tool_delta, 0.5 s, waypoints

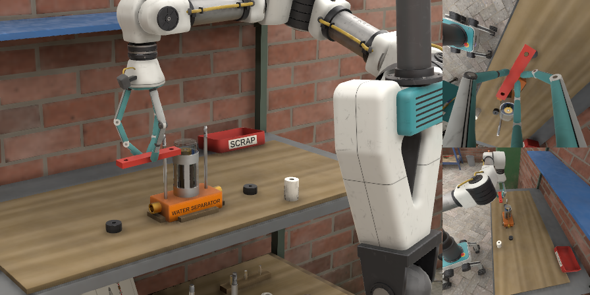R -158 455 1481, 1 100 0, -61 1 80, 24, tips 0 -24 199, 12 10 197, -11 10 197. Base. Camera 637, 0 29 96, 100 1 0

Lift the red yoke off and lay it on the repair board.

R554480625500501500485t500511497i494494497m506493497 B500500500
